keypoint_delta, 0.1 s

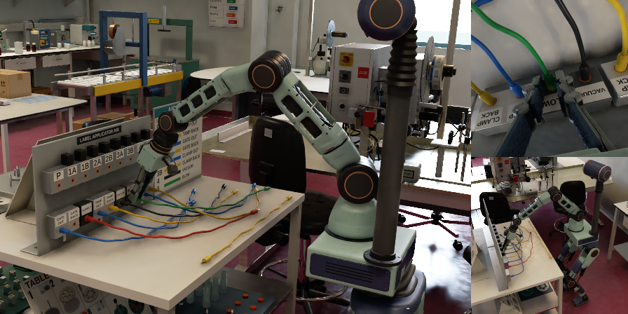R -286 596 1752, -42 88 23, -48 0 -88, 19. Base. Camera 678, 1 26 97, 100 -3 0

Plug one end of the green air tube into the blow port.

R500500499504500506498500495 B500500500
